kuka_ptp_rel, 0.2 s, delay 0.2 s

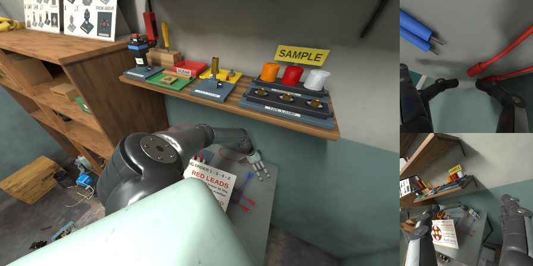R joints -16 51 52 142 -53 29 -165, 408 -222 575, 51 86 -7, 80 -50 -34, 126, tips 0 -75 145, 23 74 147, 0 74 147, -23 74 147. L joints 48 38 -66 42 -39 7 -34, 688 355 19, 46 -34 -82, 44 89 -12, 29, tips 0 25 131, 23 -103 129, 0 -21 131, -23 -102 129. Torso joints 938. Base. Head 61 43. Camera 93 72 810, 35 64 -68, 88 -48 0

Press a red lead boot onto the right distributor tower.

R: PTP_REL {A1 -0.04, A2 -0.01, A3 -0.03, A4 -0.14, A5 -0.02, A6 0.07, A7 -0.14}
L: PTP_REL {A1 1.38, A2 -1.55, A3 -2.21, A4 -5.08, A5 -0.93, A6 4.08, A7 -2.98}
L: GRIP(6.9)
L: SET_thumb({thumb_x 0.0, thumb_y 0.3, thumb_z -0.1})
L: SET_index({index_x 0.0, index_y 0.0, index_z 0.1})
L: SET_middle({middle_x 0.0, middle_y -0.4, middle_z -0.4})
L: SET_ring({ring_x 0.0, ring_y 1.5, ring_z 0.5})
